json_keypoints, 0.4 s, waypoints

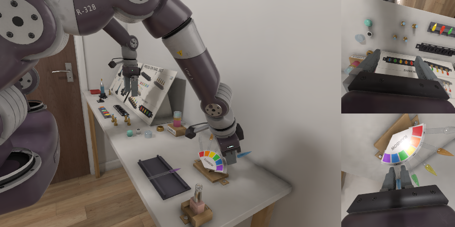R 591 -238 922, 47 11 -88, 38 87 31, 18. L 472 306 1016, 0 0 -100, 0 100 0, 94. Base. Camera 178 -574 1231, 48 81 -33, 86 -50 4
{"right": {"points": [534.9, -251.1, 1027.3, 584.2, -254.6, 916.4, 598.4, -221.9, 928.0]}, "left": {"points": [472.5, 306.4, 1136.3, 472.3, 363.3, 1016.3, 472.3, 249.3, 1016.3]}, "base": [0.0, 0.0, 0.000]}

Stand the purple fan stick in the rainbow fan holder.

{"right": {"points": [508.5, -242.6, 1057.1, 548.0, -245.0, 942.3, 561.1, -211.2, 952.2]}, "left": {"points": [472.0, 306.1, 1136.4, 471.9, 363.1, 1016.4, 471.9, 249.1, 1016.4]}}
